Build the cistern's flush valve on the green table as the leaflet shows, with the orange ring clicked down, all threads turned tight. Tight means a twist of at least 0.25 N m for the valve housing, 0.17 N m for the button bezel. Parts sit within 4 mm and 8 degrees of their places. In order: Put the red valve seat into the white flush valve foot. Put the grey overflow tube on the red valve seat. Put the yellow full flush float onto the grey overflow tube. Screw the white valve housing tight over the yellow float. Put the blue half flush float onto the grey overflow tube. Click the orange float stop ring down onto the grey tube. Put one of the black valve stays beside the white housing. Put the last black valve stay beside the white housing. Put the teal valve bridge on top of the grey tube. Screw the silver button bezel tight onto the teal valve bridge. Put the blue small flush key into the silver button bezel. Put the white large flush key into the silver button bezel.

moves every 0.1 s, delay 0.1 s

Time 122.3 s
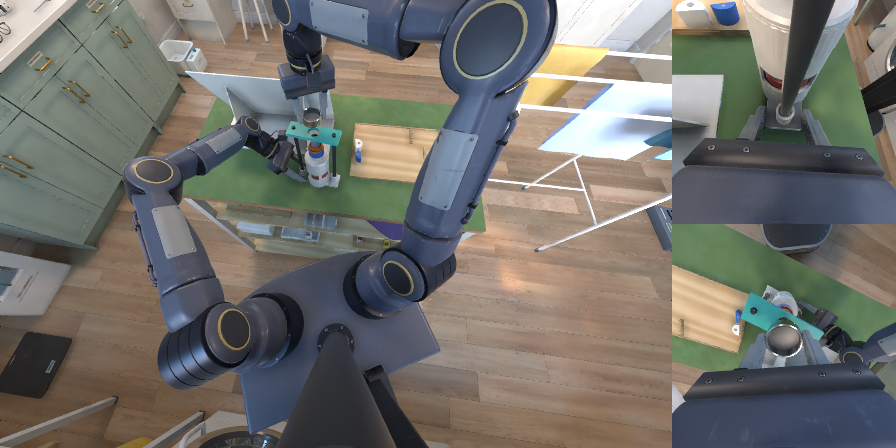C568 R487611368500600499406500466051e546538318 L475673371569571483476500403051e409601313

R500516499
R500511498
R500508499
R500507499
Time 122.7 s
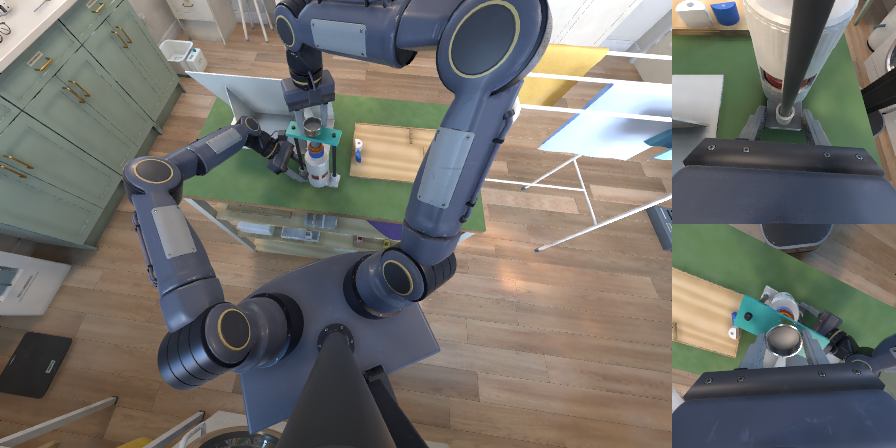C568 R487616368500600500406500466051e546539319 L475673371569571483477500403051e409601313

hold
hold
hold
R501503499500513500506
R501503499500527500500
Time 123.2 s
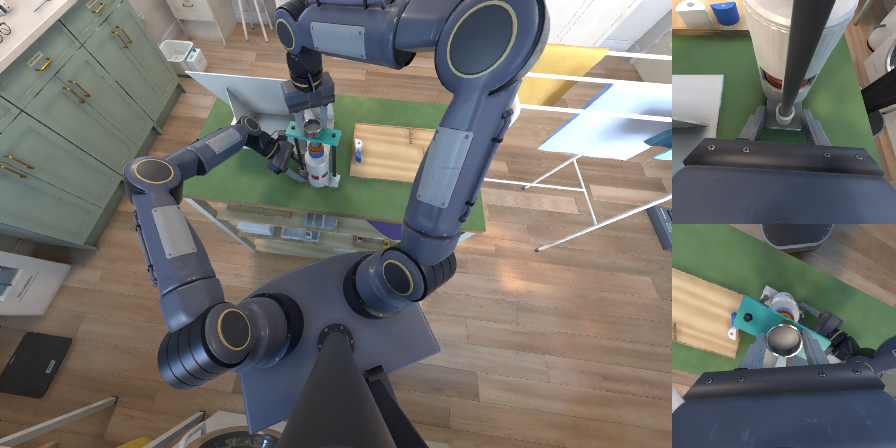C568 R487617368500600500404500472051e545539319 L475673371569571483477500403051e409601314

R500503499500540500500
R500503499500548500500
R501503499500552500500
R501503499500554500500
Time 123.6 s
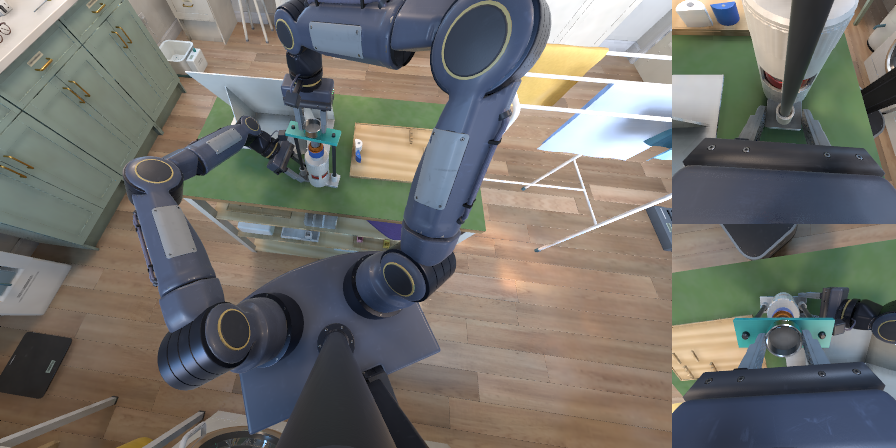C568 R487617368500600500406500535051e543537317 L475673371569571483477500403051e409601314

R501503499500554500500
R500503499500553500500
R500503499500554500500
R501503499500552500500
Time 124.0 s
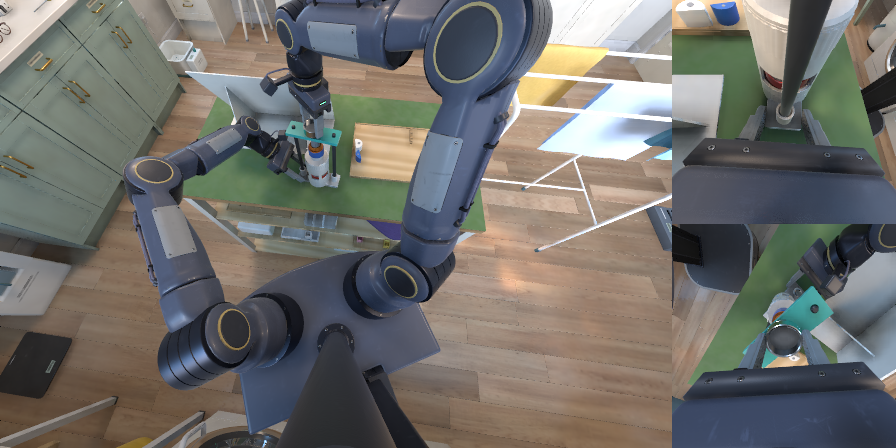C568 R487617368500600500457499590051e540536314 L475673371569571483477500403051e409601314

R501503499499552500500
R501503499499553500500e487498493
R500503499500553500500
R500502498500554500500
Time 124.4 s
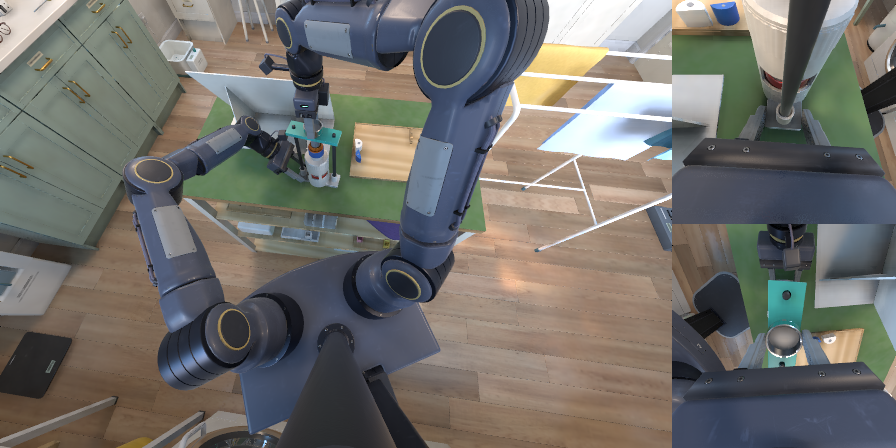C568 R487616368499600500531500595051e536534311 L475673371569571483477500403051e409601314

R501502499500553500506
R501502499500553500500
R500502499500553500500
R500502498499553500500
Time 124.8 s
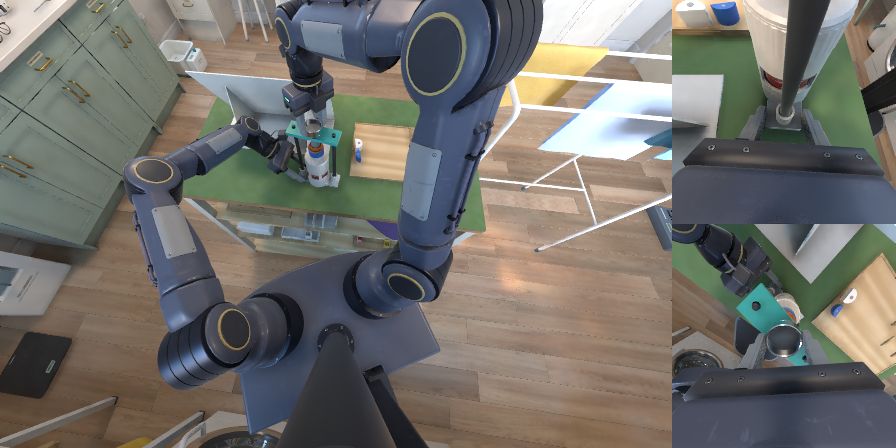C568 R487617368500600501588500547051e533534308 L475673371569571483477500403051e409601314

R501502498499553500500
R501502499500552500500
R501502499500553500500
R500502499500554500500
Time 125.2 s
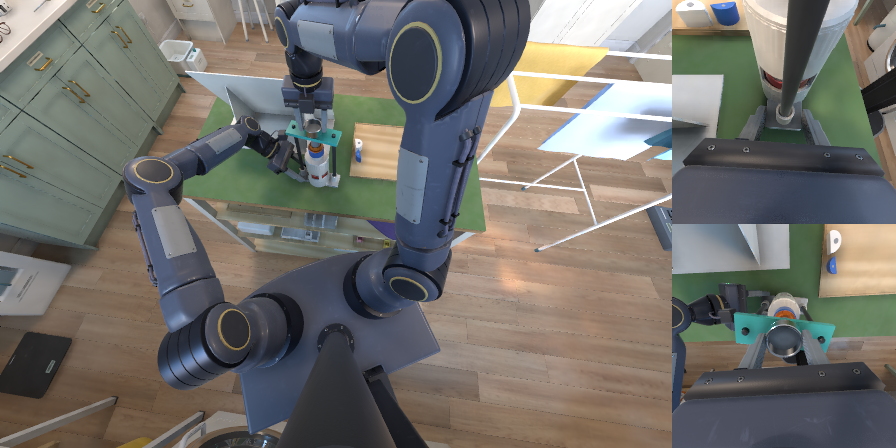C568 R487617368500600500596500473051e528533306 L475673371569571483477500403051e409601314

R500502499500553500500
R500502499500553500500
R501502498500553500500e482501492
R501502498500554500500
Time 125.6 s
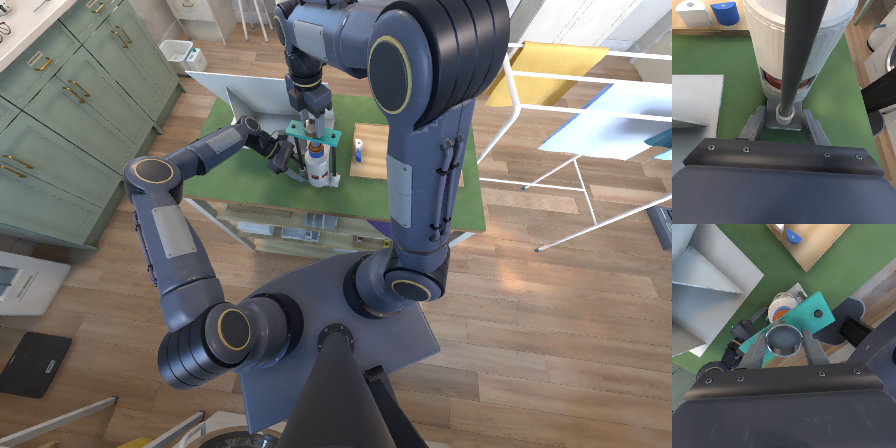C568 R487617368500600500552500414051e522533302 L475673371569571483476500403051e409601314

R500502498500553500500
R500502499500552500500
R500502499500546500500
R501502499500535500512
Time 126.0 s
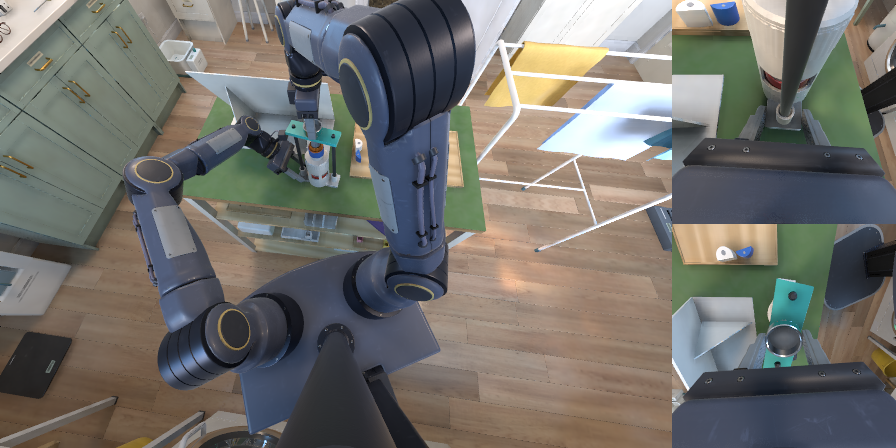C568 R487617368500600500483500401051e516534299 L475673371569571483477500403051e409601314

R501502499500521500500
hold
hold
hold
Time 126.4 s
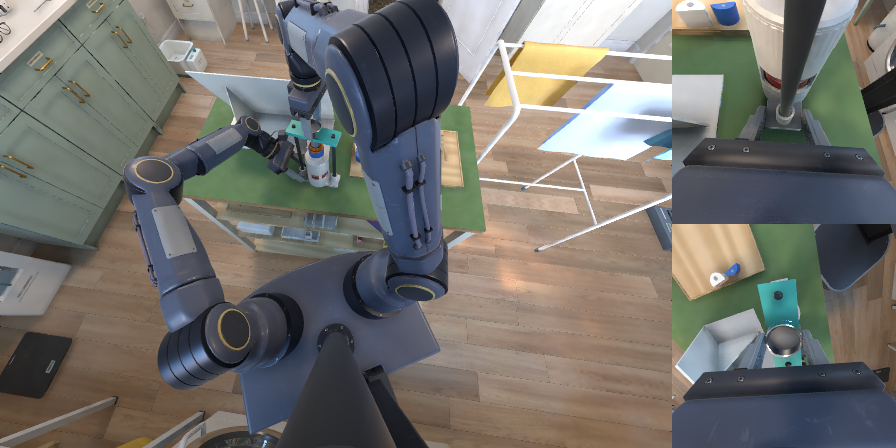C568 R487617368500600500465500406063e514534298 L475673371569571483477500403051e409601314

hold
R500499499500498500500
R500499499500487500500
R501499499500473500500
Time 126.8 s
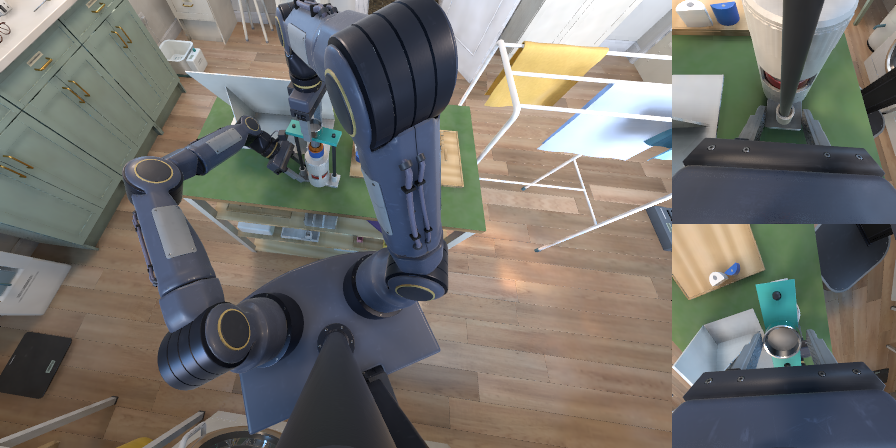C568 R487618368501600500472500404063e515534299 L475673371569571483477500403051e409601313

R501499499500460501500
R501499499500451501500
R500499499500447500500
R500499499500446500500
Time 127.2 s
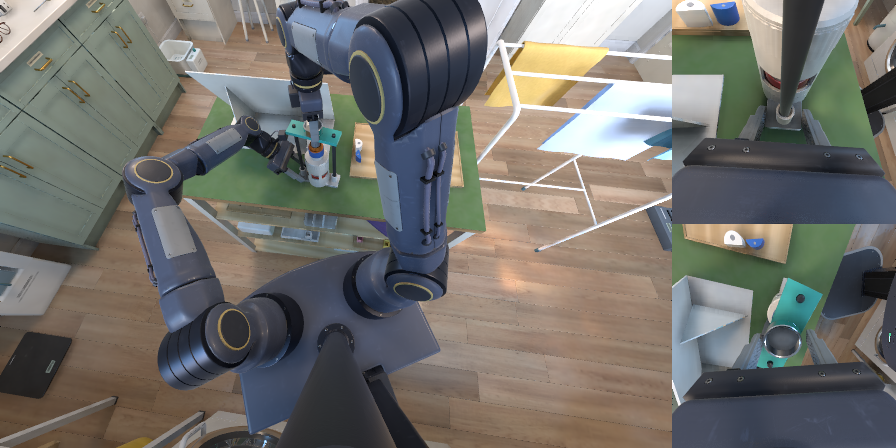C568 R487617368500600500537500407063e521533302 L475673371569571483477500403051e409601313

R500499499500446500500
R501499499500445500500
R501500499500445500500
R500500499500446500500
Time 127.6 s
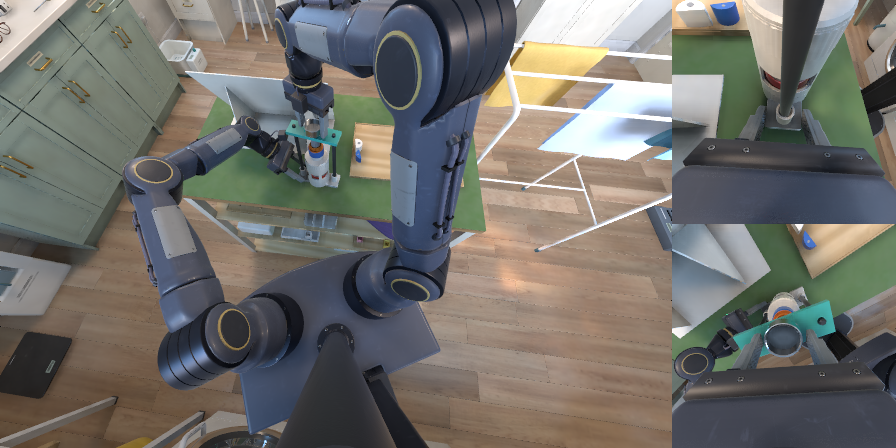C568 R487617368500600500592500461063e527533305 L475673371569571483477500403051e409601313

R500500499500446500500
R500499499500446500500e508501506
R501499499500446501500
R500499498500446500500
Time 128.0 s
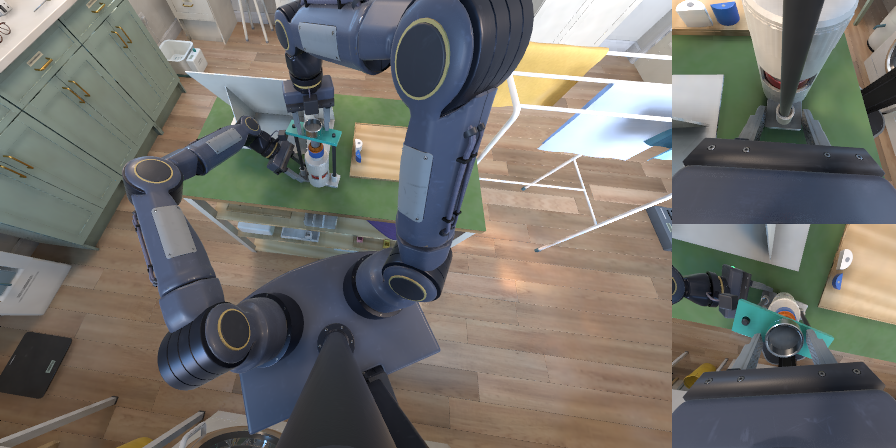C568 R487617368500600500592500538063e532534308 L475673371569571483477500403051e409601313

R501500499500447500500
R500500499500445500500
R500499499500446500500
R500499499500447500500
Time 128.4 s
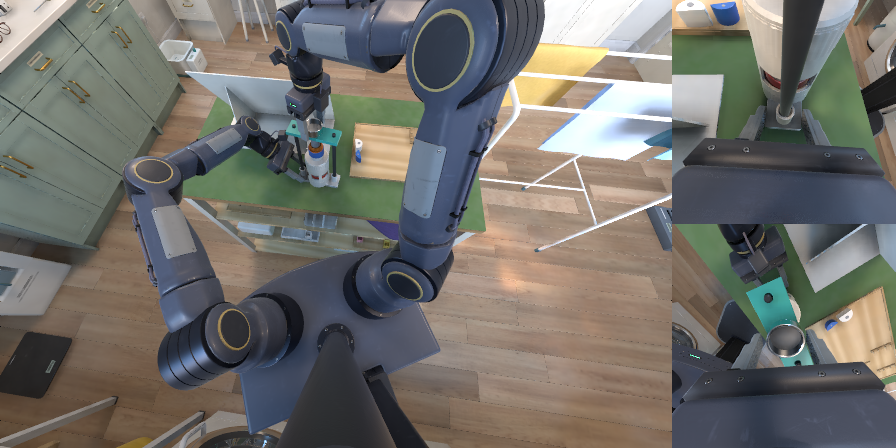C568 R487618368500600500539500592063e536535311 L475673371569571483477500403051e409601313

R500499499500445500500
R500500499500445500500
R500499499500447500500
R501499499500446500500
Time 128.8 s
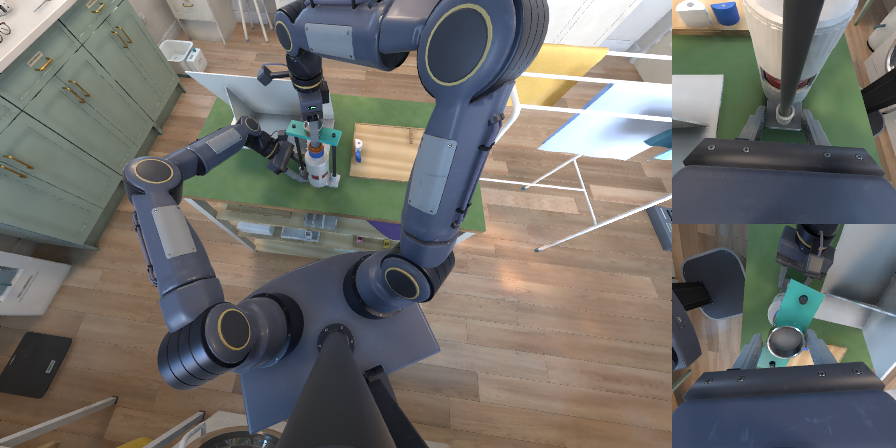C568 R487617368500600500462500592063e540536314 L475673371569571483477500403051e409601313

R501499499500446501500
R500500499500445500500
R500500499500445500500
R500500499500446500500e504504505
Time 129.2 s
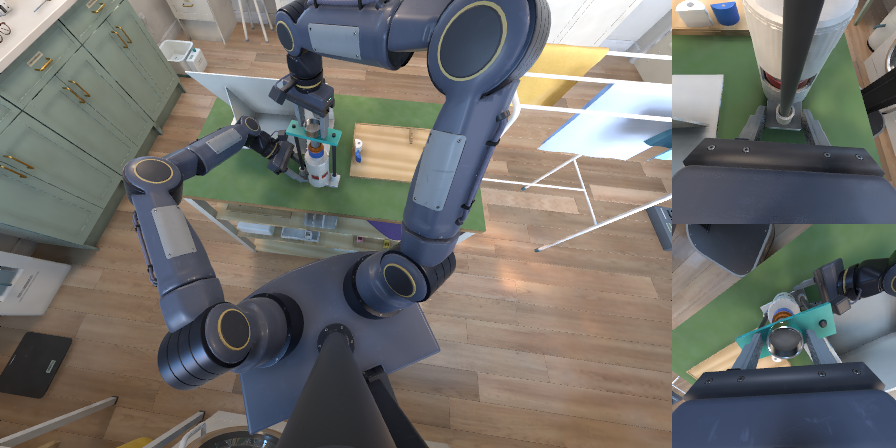C568 R487617368500600500407500537063e543538317 L475673371569571483477500403051e409601313

R501499499500447500500
R500499499500448500500
R500500499500454501500
R500500499500464501500
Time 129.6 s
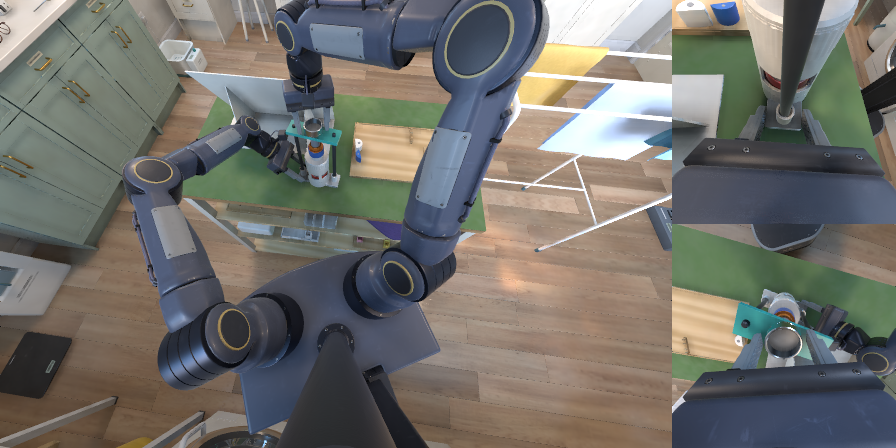C568 R487617368500600499406500466063e546539319 L475673371569571483477500403051e409601313

R500499499500479500500
hold
hold
hold
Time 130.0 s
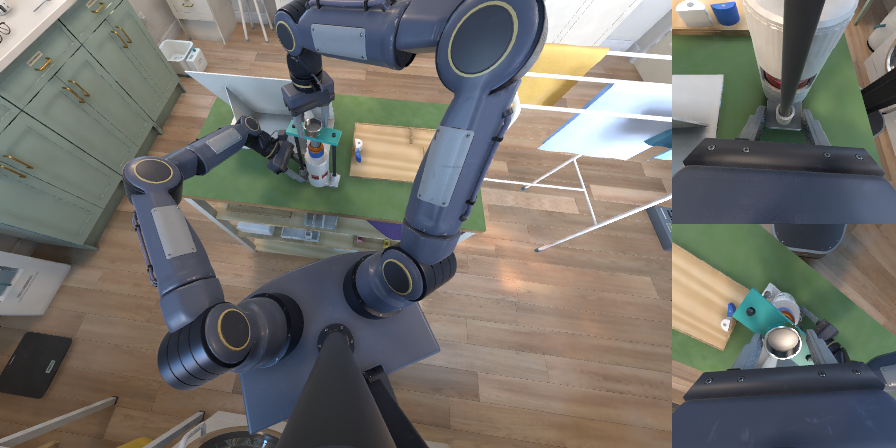C568 R487617368500600499414500449063e546539320 L475673371569571483477500403051e409601313

hold
hold
R501500498
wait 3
R500499499500500500497
hold
hold
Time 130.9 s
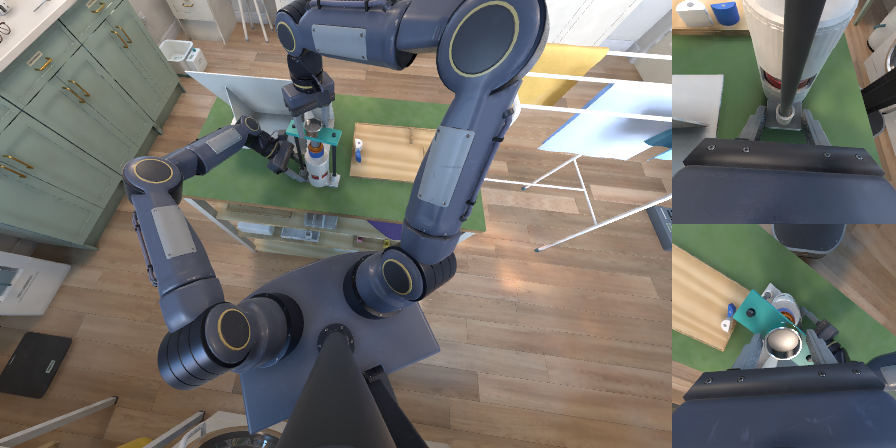C568 R487617368500600499414500449063e546539320 L475673371569571483477500403051e409601313

hold
R500499499501500500497
hold
R500500499500500500497
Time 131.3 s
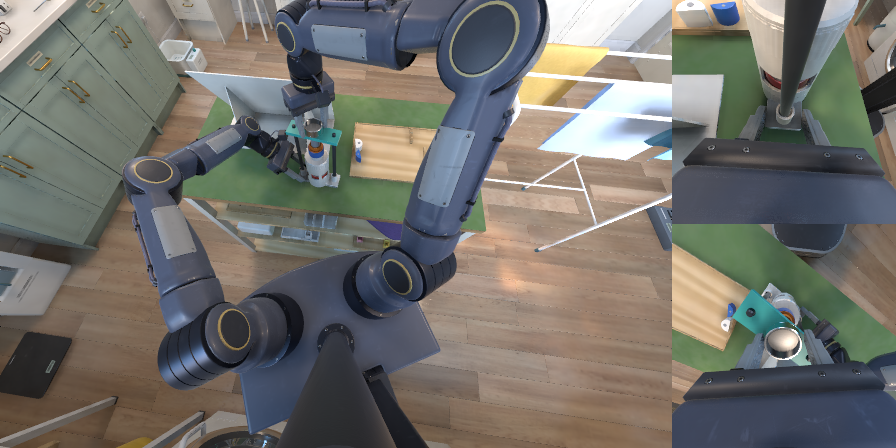C568 R487617368500600500414500449057e546539320 L475673371569571483477500403051e409601313

hold
R501500499500500500497
R501499499
R500499499500500500497
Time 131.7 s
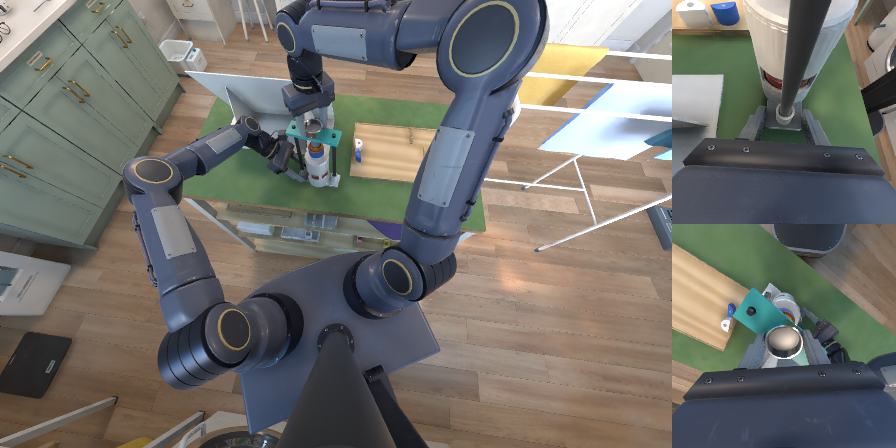C568 R488617368500600500414500449052e546539320 L475673371569571483477500403051e409601313

hold
R500499499500507500497
R500499499500520500500
R500499499500534500497
R500499499500546500500
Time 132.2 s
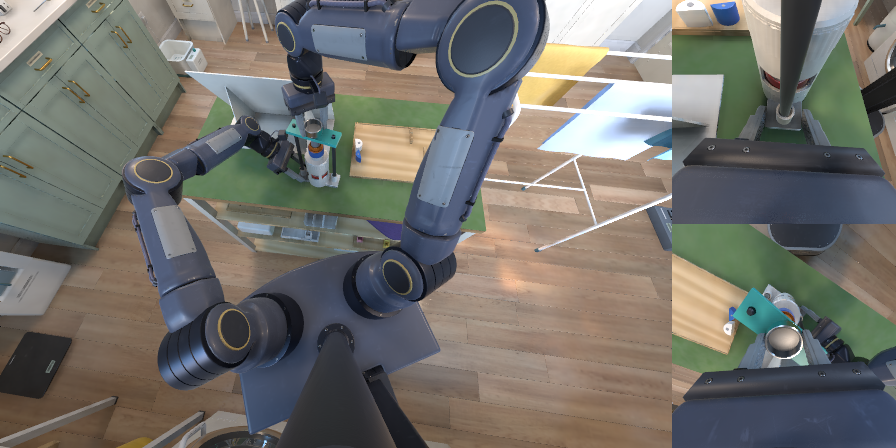C568 R487617368500600499406500466051e545539319 L475673371569571483477500403051e409601313

R501499499500552500500
R501499499500553500500
R500499499500554500500
R500499499500555500500
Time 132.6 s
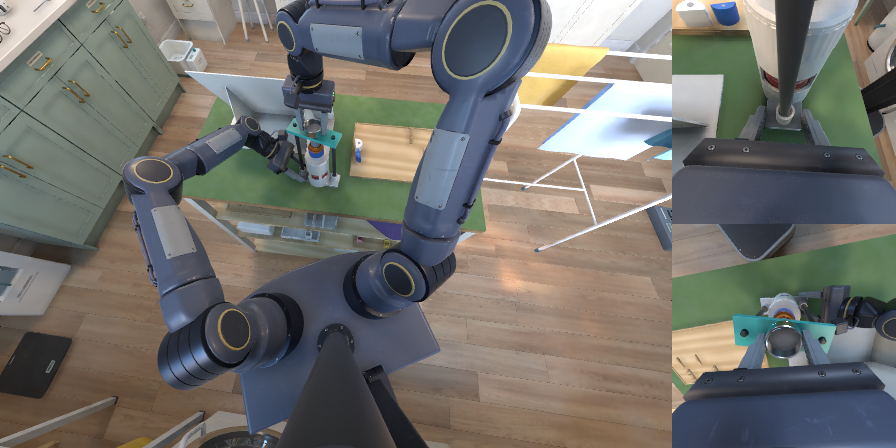C568 R488617368500600499408500539051e543537316 L475673371569571483476500403051e409601313

R500499499500554500500
R500499499500553499500
R500499499500554499500
R500500499500554500500e488496493
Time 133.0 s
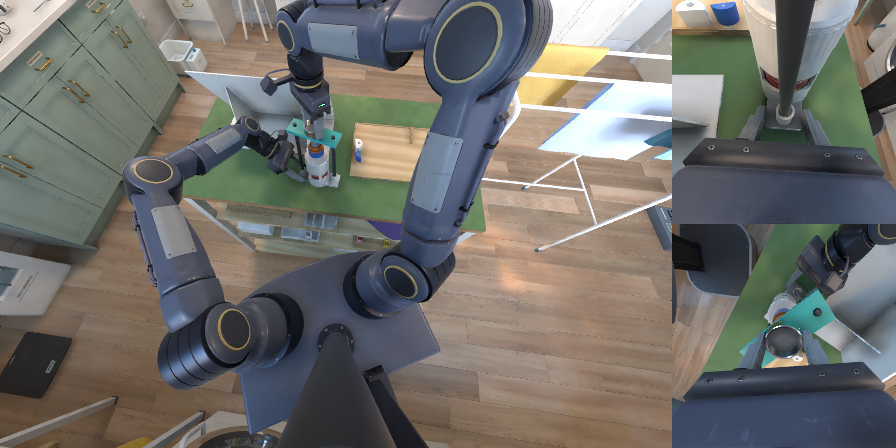C568 R487617368500600500462500593051e540536314 L475673371569571483476500403051e409601313

R501500499500555500500
R500499499500555500500
R500499499500555500500
R500499498500554500500
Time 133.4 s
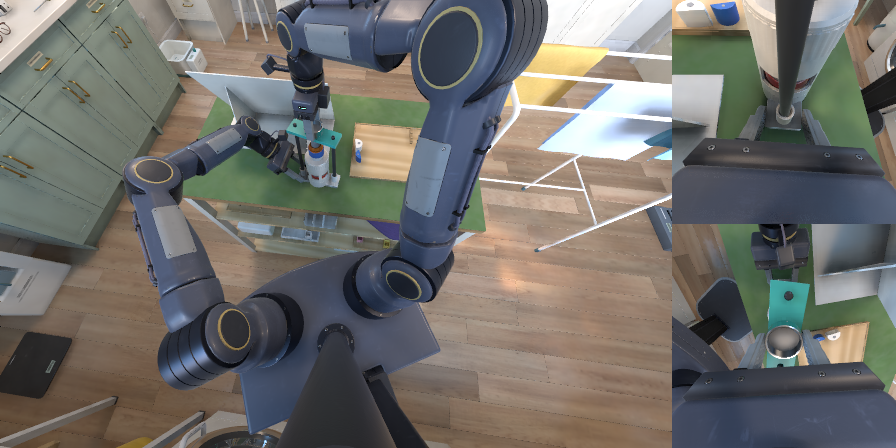C568 R487618368500600500539500592051e536534311 L475673371569571483476500403051e409601313

R501499498500555500500
R501499499500555500500
R500499499500554500500
R500499499500554500500
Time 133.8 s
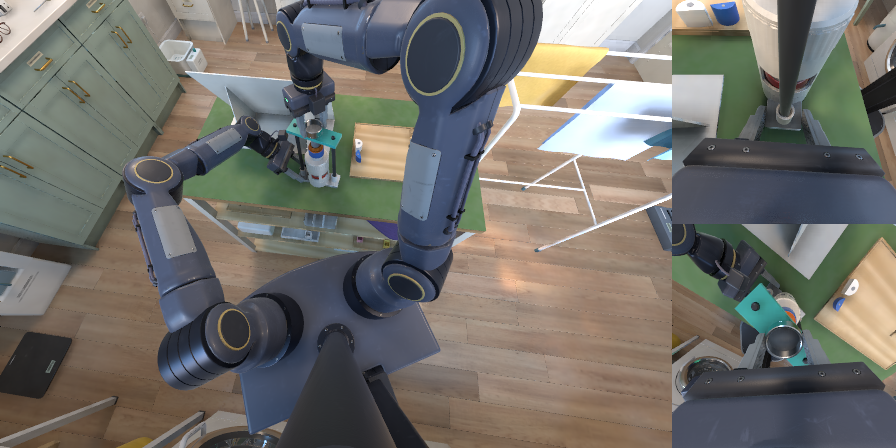C568 R488618368500600500593500537051e532533308 L475673371569571483476500403051e409601313

R500499499500555500500
R500499499500554500500
R500499499500554500500e484500492
R500499499500554500500
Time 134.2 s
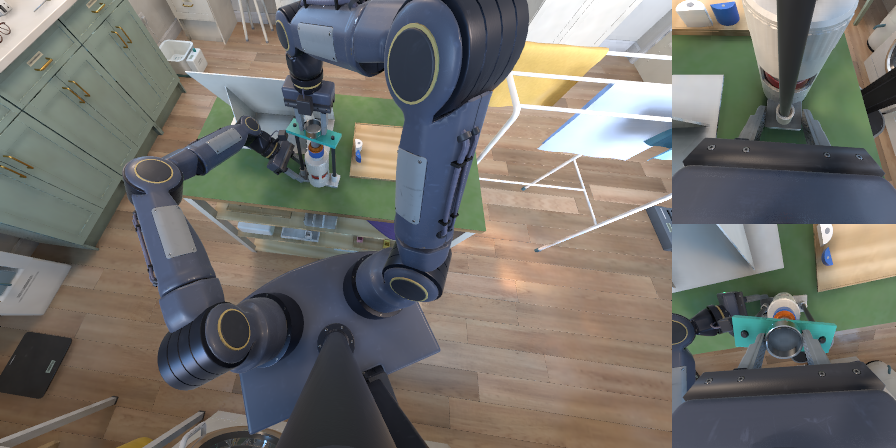C568 R487618368500600500592500460051e527533305 L475673371569571483476500403051e409601313

R500499498500554500500
R500499498500553500500
R501499499500555500500
R501500499500555500500
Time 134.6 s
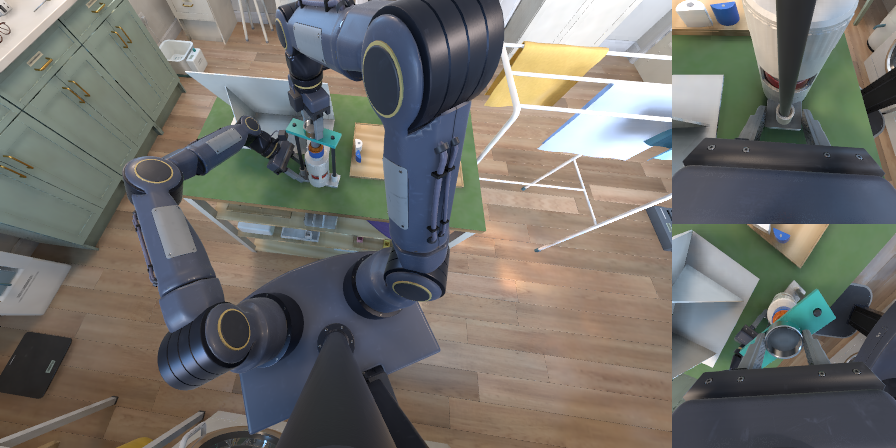C568 R487618368500600500536500407051e520533301 L475673371569571483476500403051e409601313

R500499499500550500500
R500499499500542500500
R500499499500529500512
R501500499500513500500
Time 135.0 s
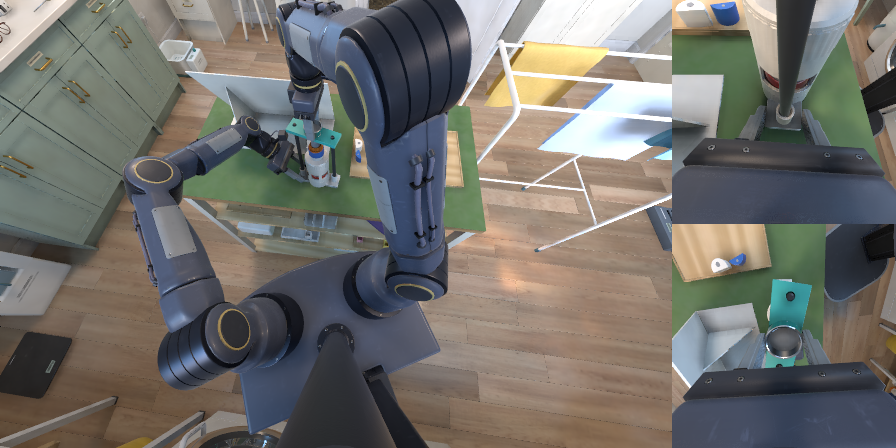C568 R487618368500600500471500404051e515534299 L475673371569571483476500403051e409601313

hold
hold
hold
hold
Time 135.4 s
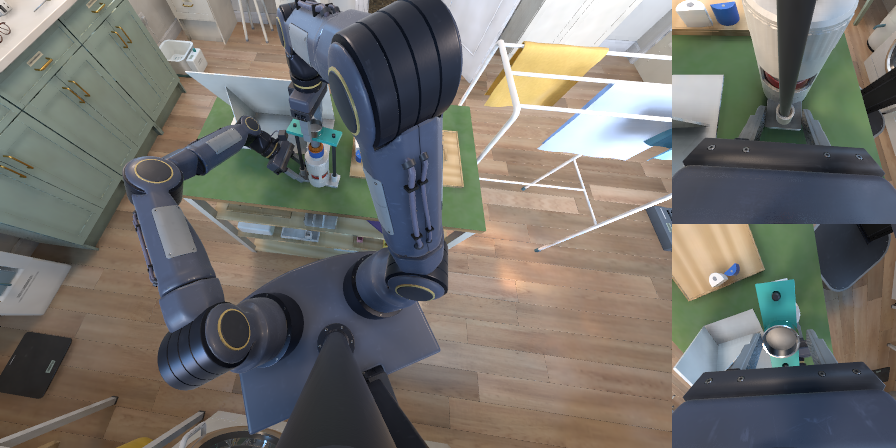C568 R487618368500600500465500406063e515534299 L475673371569571483476500403051e409601313

R500499499500493500500
R500499499500480500500
R501499499500467500500
R501499499500455500500
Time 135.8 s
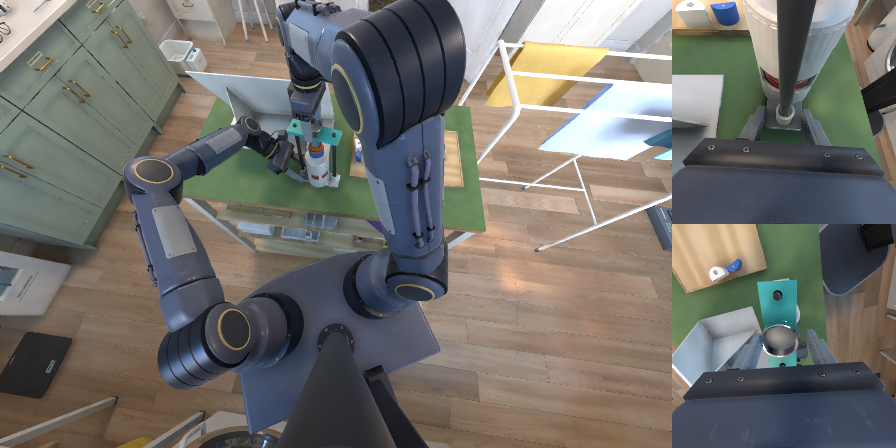C568 R487618368500600500484500401063e518534300 L475673371569571483476500403051e409601313

R501500499500448500500
R501499499500446500500
R500499499500446500500
R500499499500447501500e510500507
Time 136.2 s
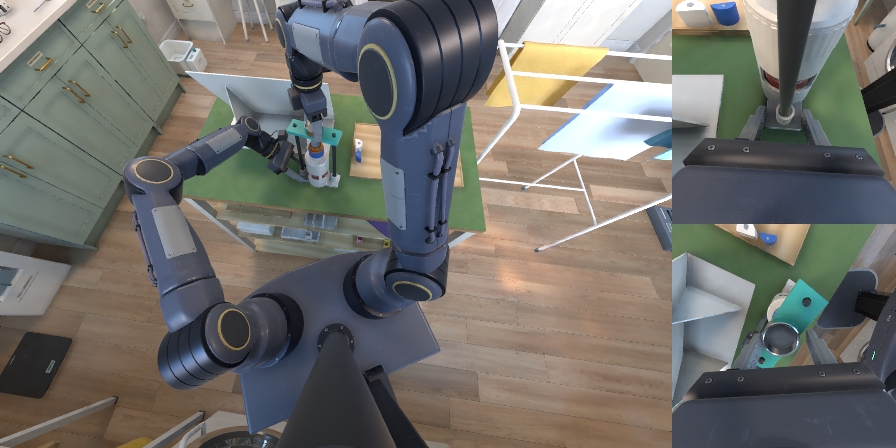C568 R488617368501600500555500417063e524533303 L475673371569571483476500403051e409601313

R500500499500446501500
R500500499500445500500
R501499499500447500500
R501499499500445500500
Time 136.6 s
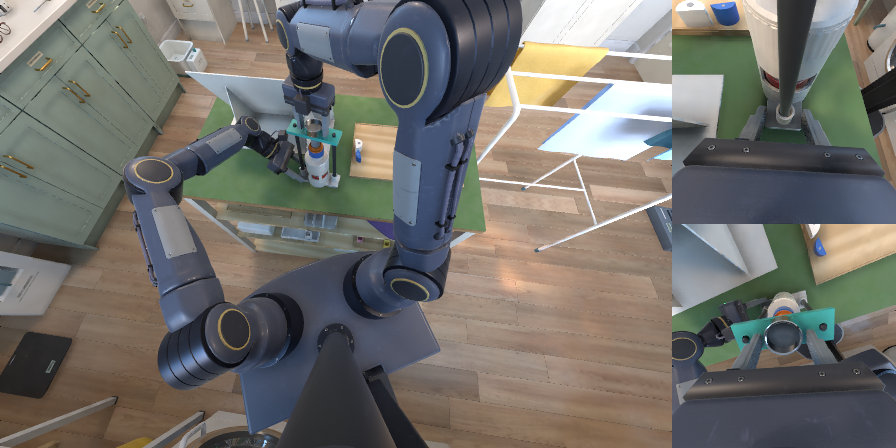C568 R487618368500600500598500480063e529533306 L475673371569571483476500403051e409601313

R501499499500446500500
R500500499500445500500
R500500499500446500500
R500499499500446500500
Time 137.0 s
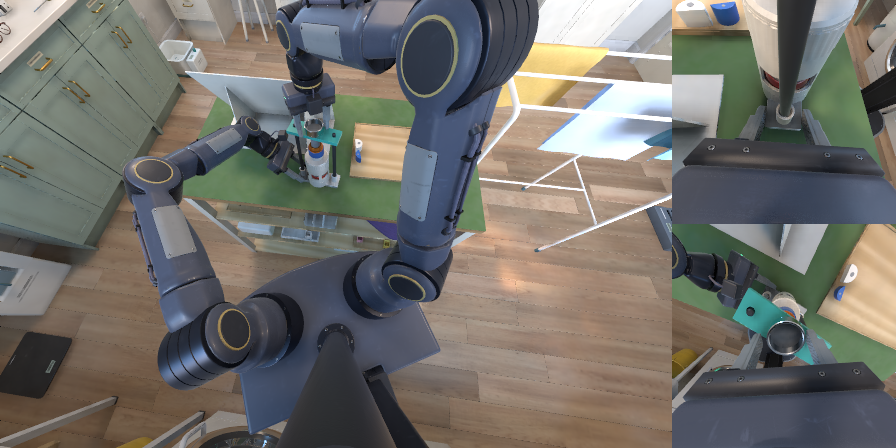C568 R487618368500600500583500556063e534534310 L475673371569571483477500403051e409601313

R500499499500447500500
R500499499500446500500
R500499499500447500500
R500499499500447501500
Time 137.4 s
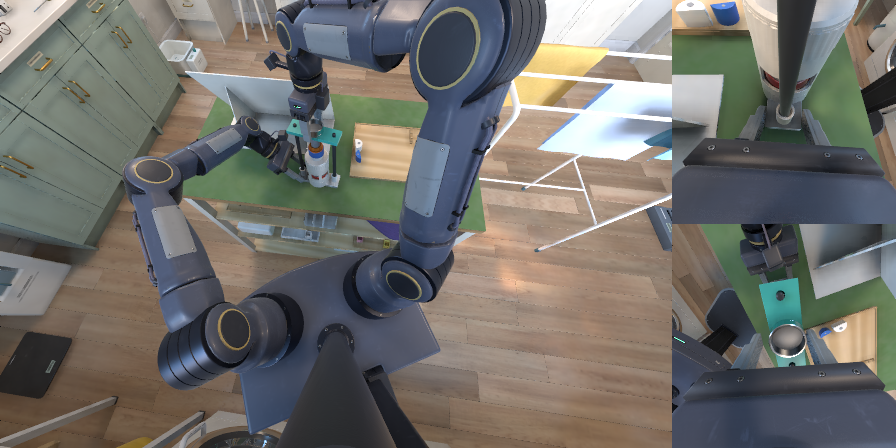C568 R487618368500600500519500598063e538535313 L475673371569571483477500403051e409601313

R501500499500447501500
R501500499500445500500
R500499499501445500500
R500499499501446500500
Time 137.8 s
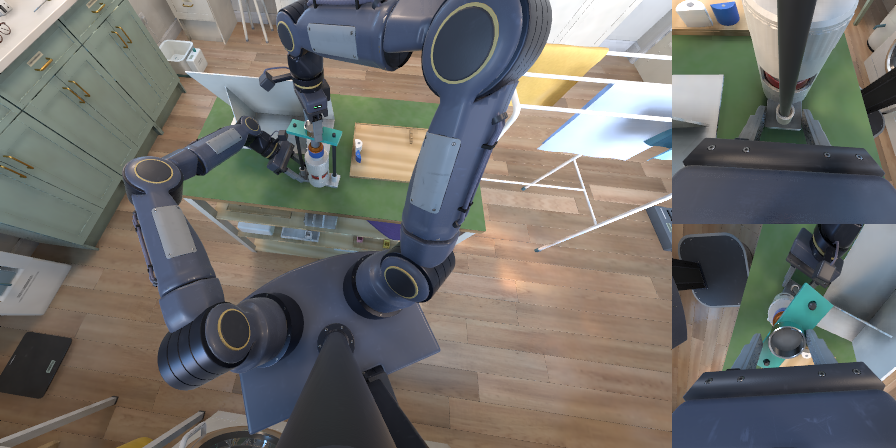C568 R488618368500600500445500583063e542537315 L475673371569571483477500403051e409601313

R500500498500445500500e504504505
R500500498500446500500
R500499499500446500500
R501499500500447500500
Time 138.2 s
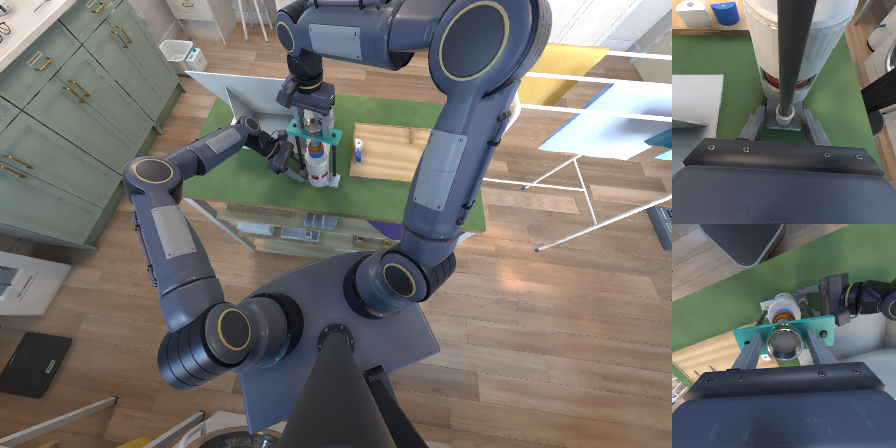C568 R487617368500600500402500519063e544538317 L475672371569571483477500403051e409601313

R500500499500450500500
R500500499500459500500
R500499499500473500500
R500499499500487500500
